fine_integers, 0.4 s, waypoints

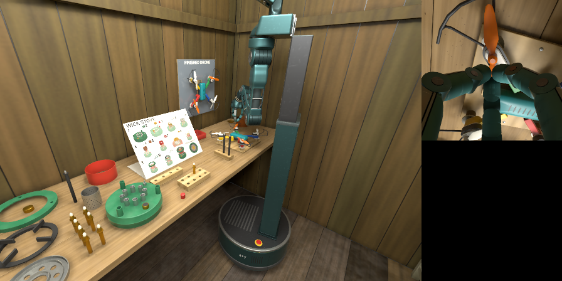R 263 -241 916, 0 0 -100, -88 48 0, 2, tips 0 -10 152, 8 5 153, -8 4 153. Base. Camera -160 1112 1352, 39 -83 -40, -90 -43 1
26323,-24067,91600,-15956,27022,-33,210,0,-987,15249,818,472,15302,-756,437,15312,0,0,0

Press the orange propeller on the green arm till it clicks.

26245,-24130,89228,-15956,27021,-34,0,0,-344,15130,35,24,14987,105,1,15004,-6,0,-3
